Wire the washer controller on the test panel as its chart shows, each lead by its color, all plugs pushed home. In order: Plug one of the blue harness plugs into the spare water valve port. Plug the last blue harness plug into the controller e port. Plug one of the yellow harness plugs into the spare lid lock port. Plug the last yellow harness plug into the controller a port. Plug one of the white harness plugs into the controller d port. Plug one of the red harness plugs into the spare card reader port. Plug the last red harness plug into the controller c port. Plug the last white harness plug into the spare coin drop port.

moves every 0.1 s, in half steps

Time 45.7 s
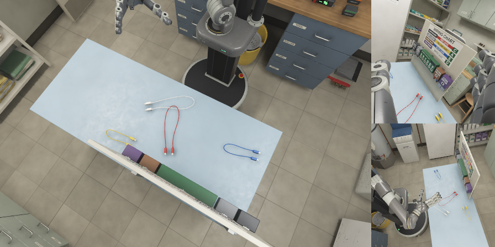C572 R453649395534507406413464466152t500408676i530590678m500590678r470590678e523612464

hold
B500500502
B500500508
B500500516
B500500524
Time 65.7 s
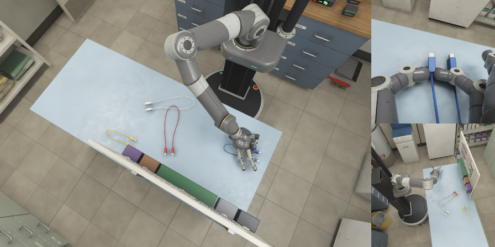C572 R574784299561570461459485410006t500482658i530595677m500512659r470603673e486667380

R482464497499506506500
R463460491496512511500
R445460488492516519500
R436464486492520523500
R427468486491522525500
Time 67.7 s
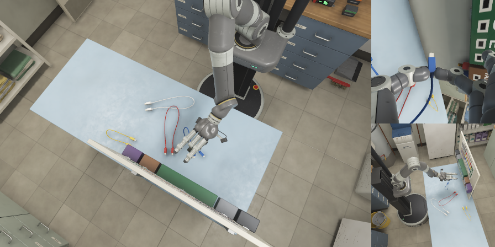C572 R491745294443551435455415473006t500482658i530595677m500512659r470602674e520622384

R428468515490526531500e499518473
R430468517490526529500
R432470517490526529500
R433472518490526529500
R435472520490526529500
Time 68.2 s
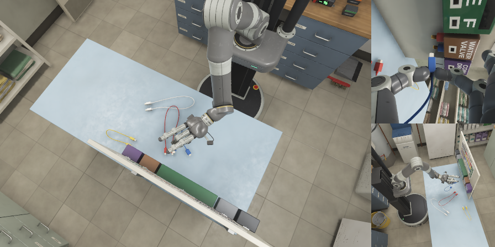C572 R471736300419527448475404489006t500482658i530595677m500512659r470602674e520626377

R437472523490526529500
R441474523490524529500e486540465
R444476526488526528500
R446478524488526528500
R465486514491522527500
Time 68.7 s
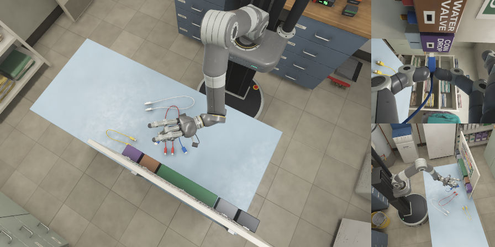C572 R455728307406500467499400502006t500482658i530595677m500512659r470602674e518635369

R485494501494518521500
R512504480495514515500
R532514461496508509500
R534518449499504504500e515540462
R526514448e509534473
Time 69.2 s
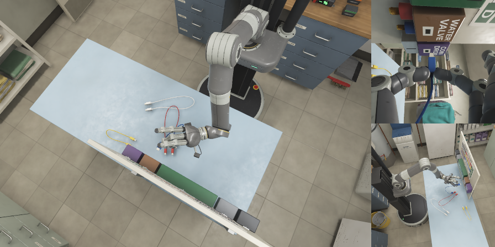C572 R460730298404490475509401505006t500482658i530595677m500512659r470602674e522646358

R510510459e503524482
R499504471e500516490
R497500485e499508496
R499500496500500500500t500513492m500481489r500499500e498502500
hold
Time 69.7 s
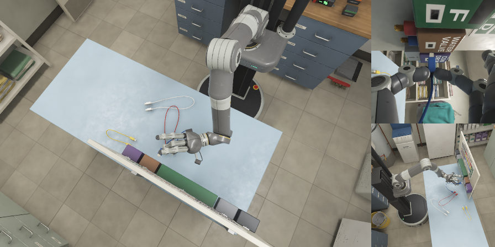C572 R460730293404490476510401505006t500482658i530595677m500512659r470601674e522650355

Rr500498501
Rr500497501
hold
hold
Rr500496501
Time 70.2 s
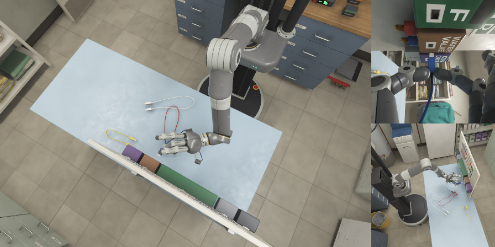C572 R460731293404490475510401504006t500482658i530595677m500512659r470597675e522650355

hold
hold
R497498495502498498500
R492498488503498496500
R487498483503498496500
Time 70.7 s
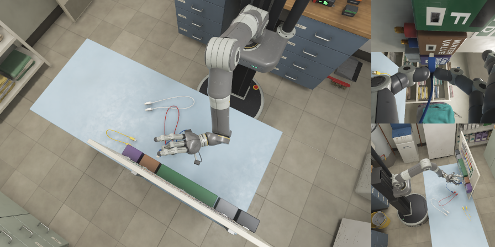C572 R459730291404491474508400503006t500482658i530595677m500512659r470594676e521649356

R486498479503498496500
R487498481502498498500
R490498486
R490498486
R489498482
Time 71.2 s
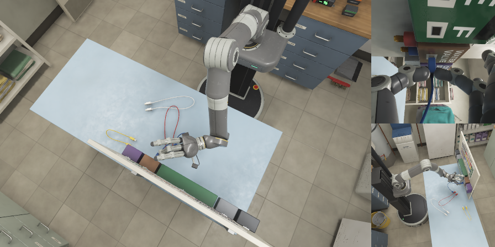C572 R456730287404493474507400502006t500482657i530595677m500512659r470594676e520650356

R489496484
R489496484
hold
hold
hold
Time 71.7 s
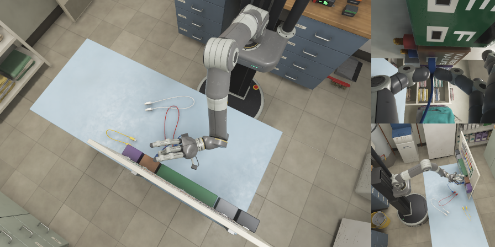C572 R456730287404493473507400502006t500482657i530595677m500512659r470594676e520651356

hold
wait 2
Rt500510495m500484491
Rt500504498m500493497
Rt500499500m500500501
R494498491t500498500m500502500
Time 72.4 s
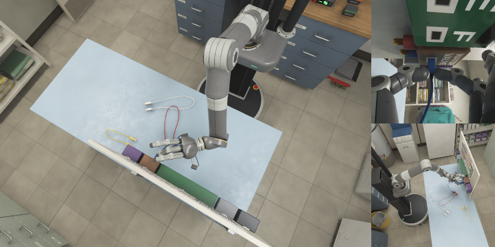C572 R456730286404493473507400502008t500481657i530595677m500512659r470594676e520651356

Rt500497500m500503500
R496498497t500496500m500504500
Rt500490501i500513493m500512500r500513494
Rt500489502i500517491m500510501r500520489
Rt500494501i500517490r500517490
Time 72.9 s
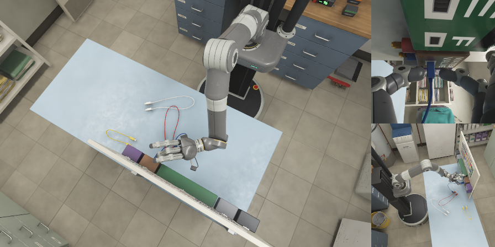C572 R455730285404493473507400502026t500473658i530605672m500522659r470604671e520651355

Rt500499500i500515489r500516489
Rt500502500i500512491r500511492
Ri500511491r500509494
Rr500507495
R502500502t500501500
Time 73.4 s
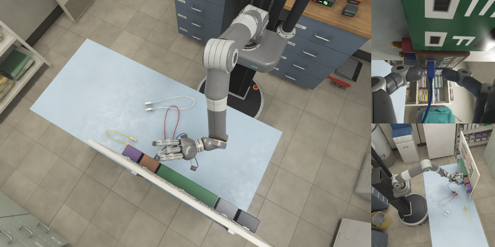C572 R455730285404493473507400502029t500472658i530622660m500525660r470623659e520651356

R503500505i500504496
R505500505i500505496
R507502505r500501499
R517502507i500504496e502500500
R529502506i500501499e507498497
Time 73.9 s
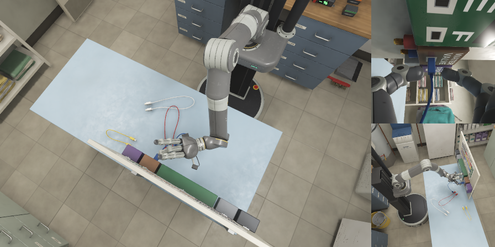C572 R457730287404493473507400502029t500472658i530624657m500525660r470623658e520650356

R544504504500500498500r500502498e518496493
R557504503502500498500e524494490
R560508503507496495500
R557512501512494492500
R553518502517490487500
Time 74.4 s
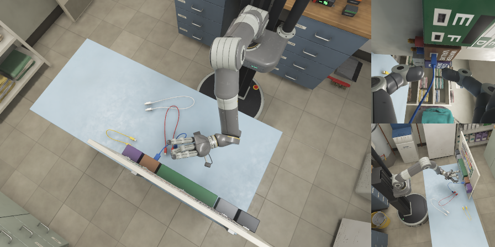C572 R472732288405498470503400497029t500472658i530625657m500525660r470623659e525647355

R549524499520486481500
R544524502522484482500
R544526502524480482500e484472530
R544526504526478483500e481470533
R542528506526478483500e485470534
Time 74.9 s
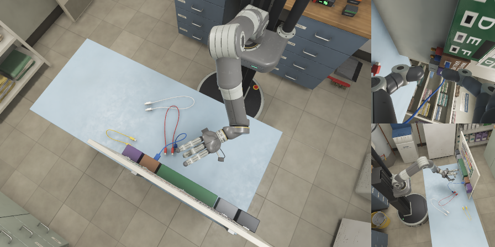C572 R485740288412521457489404474029t500472658i530625657m500525660r470623659e523640361

R539526508523476484500e485472534
R539526511523474486500e485474534
R536528515523474488500e485476534
R532528516522472490500e486478532
R525528519524472492500e484480532
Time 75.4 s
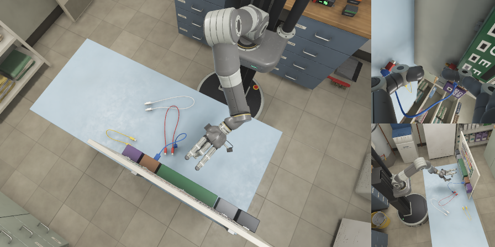C572 R496748291428541445488414451029t500472658i530625657m500525660r470623659e520633369

R522526523523472496500
R517528526523470498500
R511528527522470500500
R505526529522472502500
R500528533521472506500
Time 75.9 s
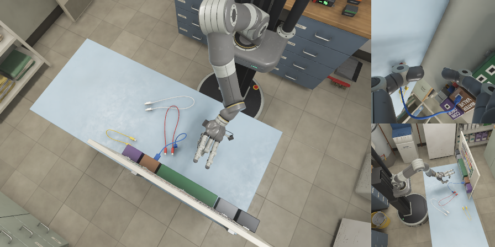C572 R500756297444555438505427432029t500472658i530625657m500525660r470623659e517629376

R493530535521472508500
R487528536520472510500
R480528539520474512500e480502521
R476528540522476514500e481504517
R469530543521478518500
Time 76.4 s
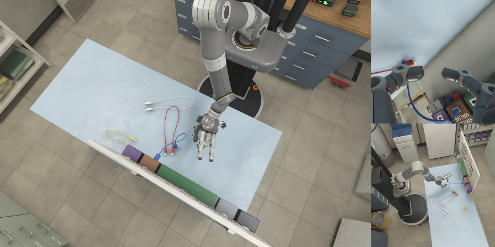C572 R497764308453562437531444423029t500472658i530625657m500525660r470623659e512629381

R465530542521478518500
R460528541521480520500
R457528543520482522500
R460526539519484520500
R465520532515488517500
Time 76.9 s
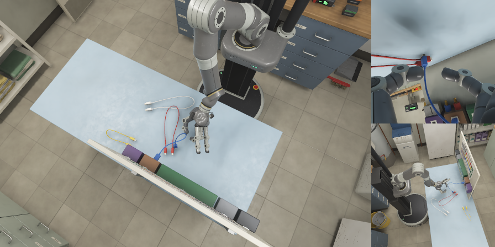C572 R486772319453564440555468423029t500472658i530625657m500525660r470623659e509632382

R473512523512492512500e492508500
R483508515509494508500e493506503
R490504508503498505500
hold
hold
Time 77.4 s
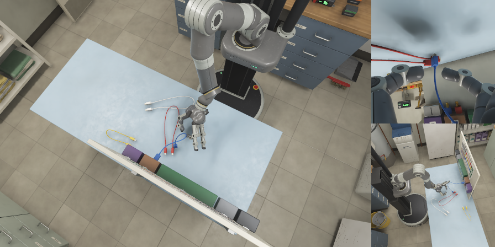C572 R482775323451564441561477424029t500472658i530625657m500525660r470623659e507633382

R498504491500504500500
R493508482500508502500
R486512467497514504500
R480516457495518503500
R478520455495520503500
